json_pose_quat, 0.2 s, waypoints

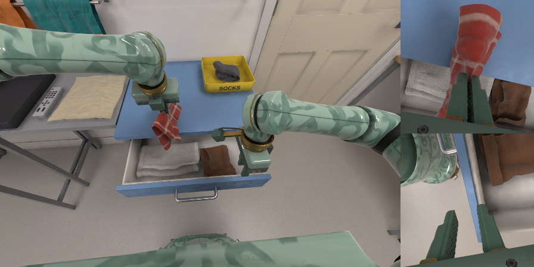R 334 -148 858, -12 0 -99, 99 0 -12, 26. L 521 78 927, 27 0 -96, 1 -100 0, 3. Base. Head -5 55. Camera 172 -6 1281, 57 -5 -82, -9 -100 0
{"right": {"position": [0.334, -0.148, 0.858], "rotation": [0.042, -0.705, -0.707, 0.041], "gripper": 0.026}, "left": {"position": [0.521, 0.078, 0.927], "rotation": [0.002, 0.991, 0.004, 0.137], "gripper": 0.003}, "base": [0.000, 0.000, 0.000], "head": [-0.087, 0.961]}

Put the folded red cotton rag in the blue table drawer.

{"right": {"position": [0.335, -0.148, 0.858]}, "left": {"position": [0.495, 0.072, 0.918], "rotation": [0.005, 0.991, -0.001, 0.134], "gripper": 0.000}}
